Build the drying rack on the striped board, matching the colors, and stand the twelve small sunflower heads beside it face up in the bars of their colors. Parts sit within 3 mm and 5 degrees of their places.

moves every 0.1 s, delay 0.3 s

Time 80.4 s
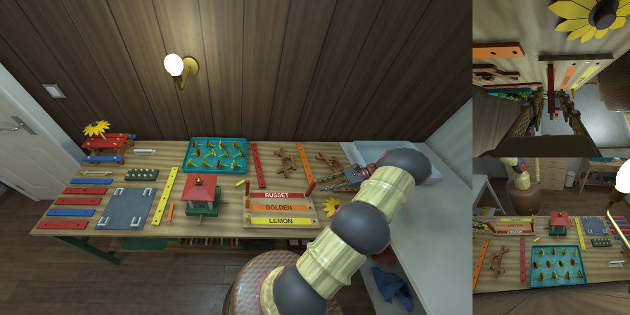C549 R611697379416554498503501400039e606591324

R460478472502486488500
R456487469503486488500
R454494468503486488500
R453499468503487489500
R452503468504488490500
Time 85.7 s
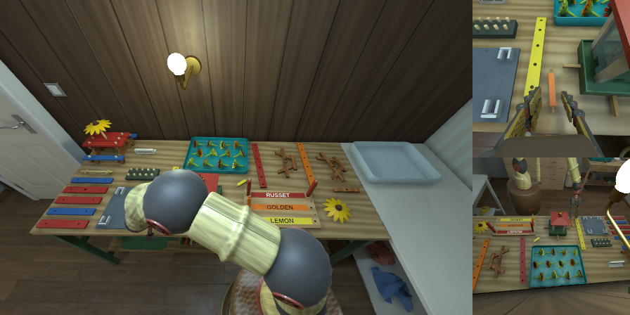C549 R411715347498587550600500505044e474573287

R503520512
R503515509
R503509506
R502504503
hold
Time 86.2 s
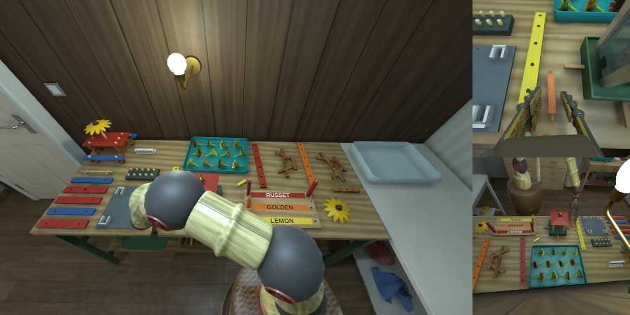C549 R412725352498587549600499505037e471580292

R501499500
R501498500500500501475
hold
R501498500
hold
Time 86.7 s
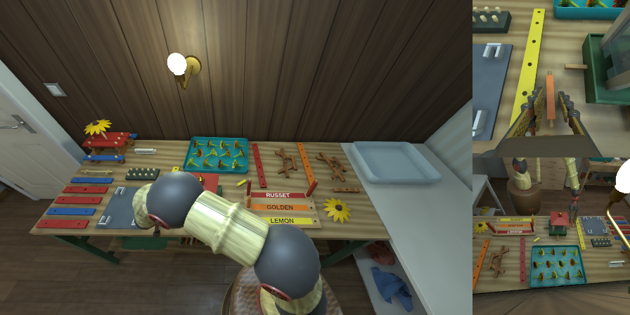C549 R412727354498587550600499505032e471581293

hold
hold
hold
hold
hold
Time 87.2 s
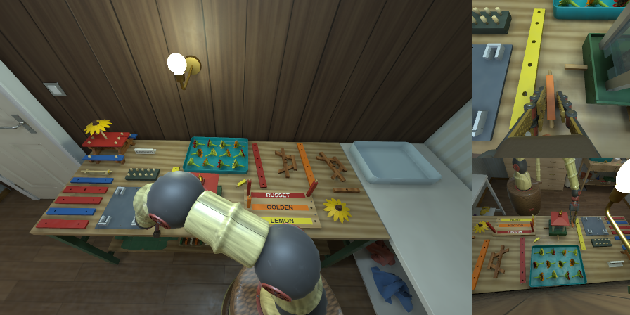C549 R412727354497587550600500505018e471581293

hold
R502489499500499500500
R502477499
R501461499498498500500
R502451499495496499500
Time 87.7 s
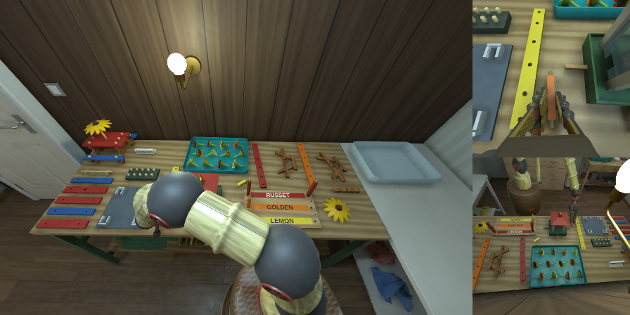C549 R412726354497587550600500506017e472580292

R503445499493493499500
R505444498490491498500
R510445496488490497500
R516447494487489497500
R524453490487487496500
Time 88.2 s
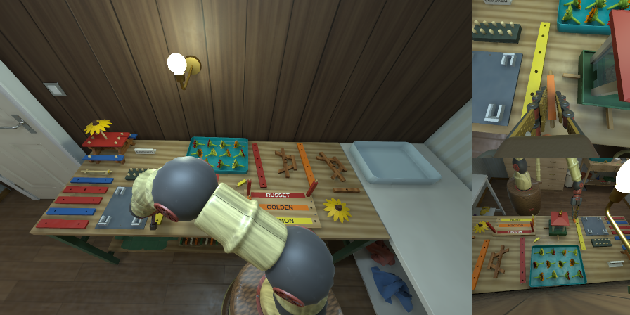C549 R413701353493591541599500516017e483562291

R531459487486487496500
R539468485486487495500
R545476484487487494500
R550485482487487493500
R552491481488488493500
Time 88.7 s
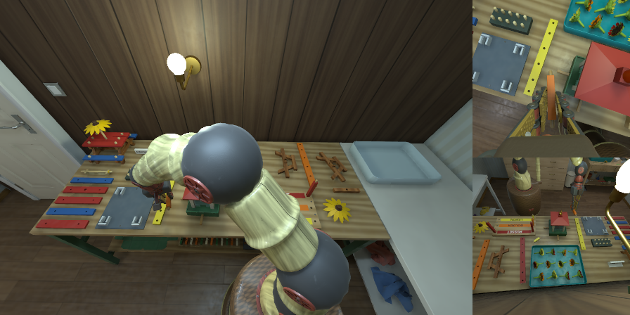C549 R423679349492598519593500536017e500546288

R554497480489488492500
R555501480490489492500
R555505480490490493500
R555507481491490493500
R555508481492490492500
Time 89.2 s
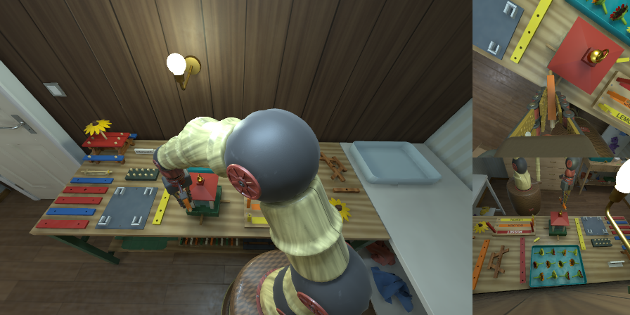C549 R450674340502600498583500556017e512541285

R555508482492490492500
R556508484492490491500
R556508487493490491500
R557509490493490491500
R558509492493490490500
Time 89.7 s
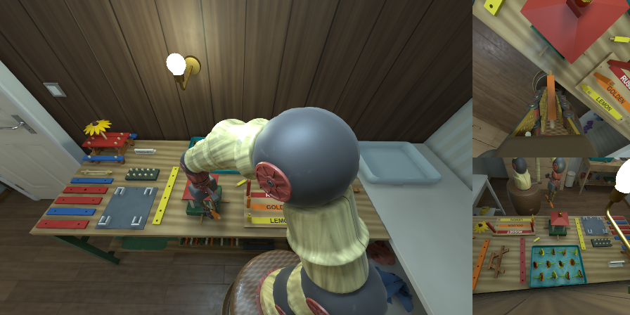C549 R478678331515598484571500570017e519540283

R558509495493489490500
R557510499494489490500e498504516
R557510502494489489500e497506520
R557509506495489489500e497508521
R557510508495489489500e498510523
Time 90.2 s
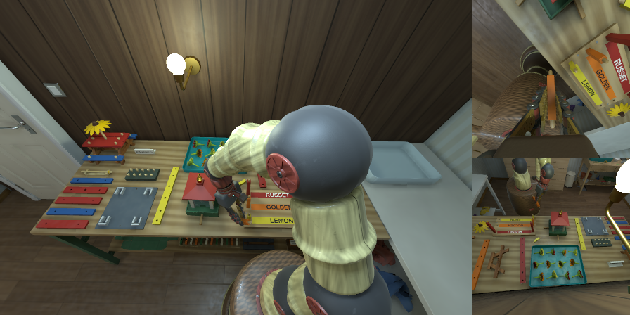C549 R510685327536590476555500583017e521541287

R556510511496489489500e499512525
R555509515496489489500e499514527
R553509518496489489500e500515529
R552509521497489489500e501517531
R551510523498489488500e503518533
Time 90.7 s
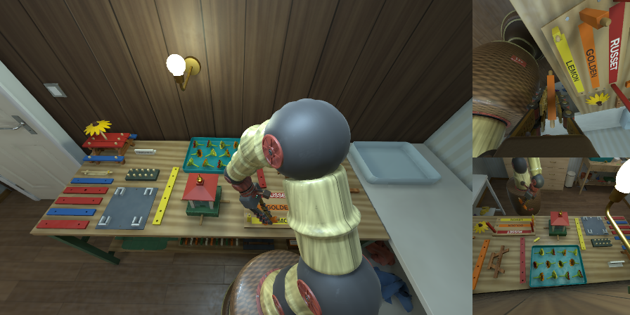C549 R537690332554581476540500592017e522546298

R550509525498489489500
R550509527498489489500
R549509527499489489500
R548510527499490489500
R547510527500490489500
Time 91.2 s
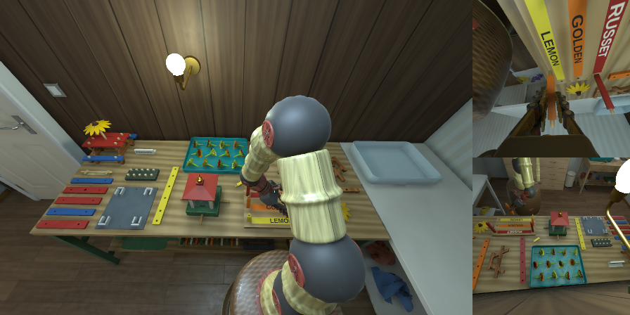C549 R563695344571568483522500597017e526554314

R544510525500490490500
R535512519500492492500
R524515514500494494500
R514515508501496496500
R506511503
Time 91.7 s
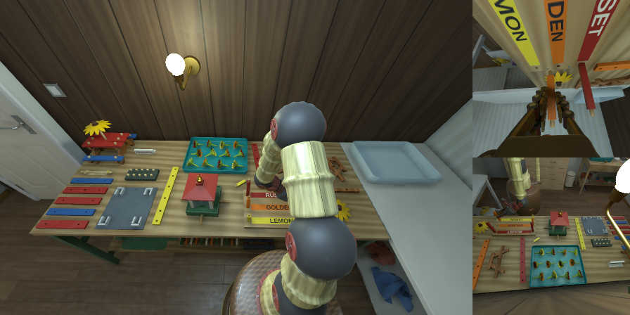C549 R587701358584554495506500600017e533566328

R502507500
R500503499500499500500
hold
R500499499
hold
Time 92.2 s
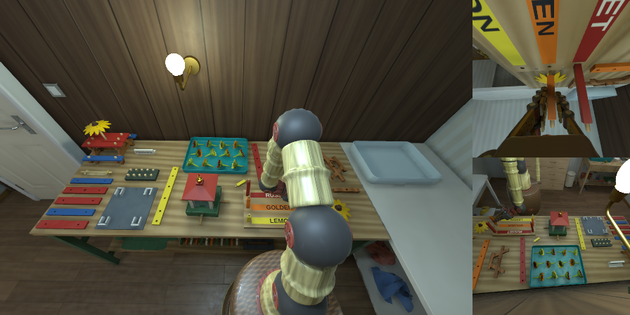C549 R593708362587550499501499600017e535573333

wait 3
R499498498
R498499498
hold
hold
R500498499
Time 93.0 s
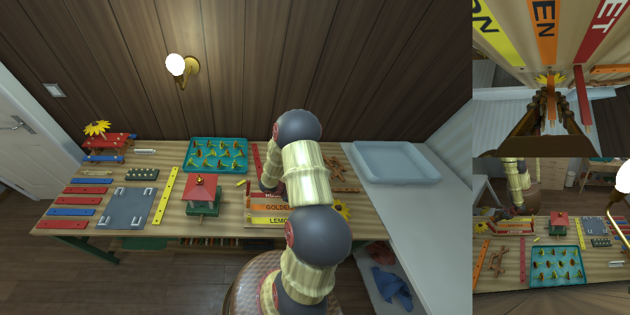C549 R593708362587550500501500600017e534573333

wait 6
R500499499
R501501498
R502502498
R503502499
R502503499
